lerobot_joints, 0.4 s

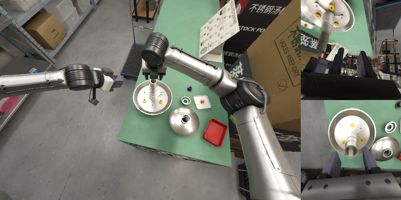R joints 79 13 -73 90 69 -101 70, 553 8 288, 17 0 -98, 3 -100 0, 52. L joints 103 55 -113 122 64 -41 40, 521 179 276, 50 -41 -76, 63 77 0, 33. Torso joints 469. Base. Camera 221 4 716, 43 3 -90, 6 -100 0
{"right_j1.pos": 78.7, "right_j2.pos": 12.8, "right_j3.pos": -72.7, "right_j4.pos": 89.9, "right_j5.pos": 68.8, "right_j6.pos": -101.5, "right_j7.pos": 69.8, "right_grip.pos": 55, "left_j1.pos": 103.4, "left_j2.pos": 54.8, "left_j3.pos": -113.5, "left_j4.pos": 121.9, "left_j5.pos": 64.5, "left_j6.pos": -41.1, "left_j7.pos": 40.5, "left_grip.pos": 35, "t1.pos": 468.8, "forward.pos": 0.0, "left.pos": 0.0, "turn_left.pos": 0.0}

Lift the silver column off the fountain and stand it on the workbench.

{"right_j1.pos": 78.2, "right_j2.pos": 12.8, "right_j3.pos": -72.8, "right_j4.pos": 89.9, "right_j5.pos": 68.4, "right_j6.pos": -101.0, "right_j7.pos": 69.6, "right_grip.pos": 55, "left_j1.pos": 103.5, "left_j2.pos": 54.8, "left_j3.pos": -113.5, "left_j4.pos": 121.9, "left_j5.pos": 64.4, "left_j6.pos": -41.2, "left_j7.pos": 40.6, "left_grip.pos": 35, "t1.pos": 468.7, "forward.pos": 0.0, "left.pos": -0.1, "turn_left.pos": 0.0}
